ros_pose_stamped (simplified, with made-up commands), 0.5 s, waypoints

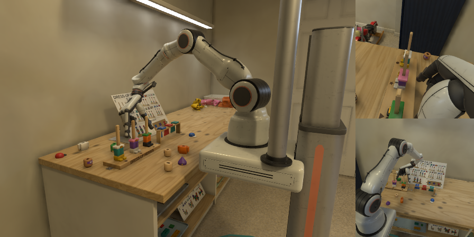R 610 -32 102, -38 3 -93, 22 97 -6, 97, tips 21 -16 175, 22 144 178, 9 61 105, -14 57 94, -31 55 85. Base. Camera -113 870 415, 47 -86 -21, -88 -48 0
pose: {position: {x: 0.6103, y: -0.0319, z: 0.1020}, orientation: {x: -0.117, y: -0.974, z: 0.010, w: 0.192}}
gripper: {position: 0.0973}
thumb: {thumb_x: 0.0213, thumb_y: -0.0160, thumb_z: 0.1751}
index: {index_x: 0.0216, index_y: 0.1438, index_z: 0.1777}
middle: {middle_x: 0.0092, middle_y: 0.0614, middle_z: 0.1055}
ring: {ring_x: -0.0143, ring_y: 0.0574, ring_z: 0.0941}
little: {little_x: -0.0306, little_y: 0.0550, little_z: 0.0848}
base: {forward: 0.0000, left: 0.0000, turn_left: 0.000}

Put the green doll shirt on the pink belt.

pose: {position: {x: 0.6250, y: -0.0244, z: 0.1050}, orientation: {x: -0.140, y: -0.972, z: 0.002, w: 0.190}}
gripper: {position: 0.0767}
thumb: {thumb_x: 0.0215, thumb_y: -0.0002, thumb_z: 0.1772}
index: {index_x: 0.0216, index_y: 0.1308, index_z: 0.1781}
middle: {middle_x: 0.0092, middle_y: 0.0619, middle_z: 0.1048}
ring: {ring_x: -0.0144, ring_y: 0.0576, ring_z: 0.0932}
little: {little_x: -0.0302, little_y: 0.0550, little_z: 0.0850}
base: {forward: 0.0000, left: -0.0001, turn_left: -0.001}
